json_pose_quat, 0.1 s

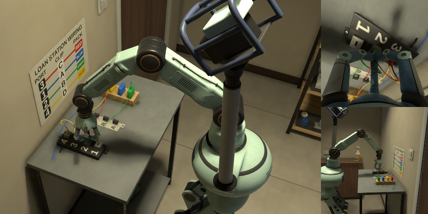R 524 153 53, 0 0 -100, 100 -1 0, 2, tips 0 -9 131, 9 4 130, -8 4 130. Base. Camera -126 1169 1435, 22 -68 -70, -93 -36 5
{"arm": {"position": [0.524, 0.153, 0.053], "rotation": [0.003, -0.712, -0.702, 0.000], "gripper": 0.002, "thumb": [0.000, -0.009, 0.131], "index": [0.009, 0.004, 0.130], "middle": [-0.008, 0.004, 0.130]}, "base": [0.000, 0.000, 0.000]}

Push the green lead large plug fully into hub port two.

{"arm": {"position": [0.524, 0.152, 0.051], "rotation": [0.003, -0.712, -0.702, 0.001], "gripper": 0.035, "thumb": [0.000, -0.026, 0.134], "index": [0.023, 0.013, 0.133], "middle": [-0.023, 0.013, 0.133]}}
